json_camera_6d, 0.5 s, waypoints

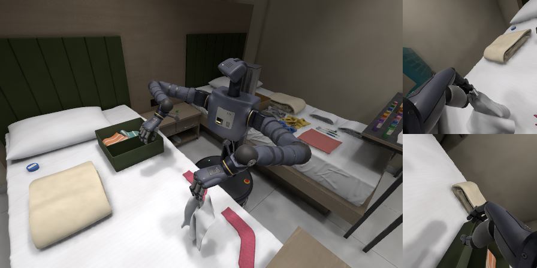R -298 34 1080, -30 82 49, -54 28 -79, 40, tips 15 19 124, 21 74 126, 4 74 125, -12 75 122, -28 77 109. L -16 208 683, -35 82 46, 89 14 43, 0, tips 16 -38 125, 22 -52 126, 4 -50 126, -13 -47 121, -28 -49 109. Base. Camera 1437, 7 -83 -56
{"right": {"position": [-0.298, 0.034, 1.080], "rotation": [0.789, 0.503, -0.353, -0.537, 0.283, -0.795], "gripper": 0.040, "thumb": [0.015, 0.019, 0.124], "index": [0.021, 0.074, 0.126], "middle": [0.004, 0.074, 0.125], "ring": [-0.012, 0.075, 0.122], "little": [-0.028, 0.077, 0.109]}, "left": {"position": [-0.016, 0.208, 0.683], "rotation": [-0.289, -0.558, 0.778, 0.893, 0.136, 0.429], "gripper": 0.000, "thumb": [0.016, -0.038, 0.125], "index": [0.022, -0.052, 0.126], "middle": [0.004, -0.050, 0.126], "ring": [-0.013, -0.047, 0.121], "little": [-0.028, -0.049, 0.109]}, "base": [0.000, 0.000, 0.000]}

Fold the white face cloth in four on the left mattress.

{"right": {"position": [-0.298, 0.033, 1.080], "rotation": [0.789, 0.503, -0.354, -0.537, 0.284, -0.795], "gripper": 0.041, "thumb": [0.015, 0.019, 0.124], "index": [0.021, 0.075, 0.125], "middle": [0.004, 0.074, 0.125], "ring": [-0.012, 0.075, 0.122], "little": [-0.028, 0.077, 0.109]}, "left": {"position": [-0.029, 0.146, 0.632], "rotation": [-0.270, -0.554, 0.787, 0.864, 0.223, 0.453], "gripper": 0.000, "thumb": [0.021, -0.080, 0.100], "index": [0.018, -0.024, 0.112], "middle": [0.005, -0.038, 0.118], "ring": [-0.012, -0.047, 0.122], "little": [-0.028, -0.049, 0.109]}, "base": [0.000, 0.000, 0.000]}
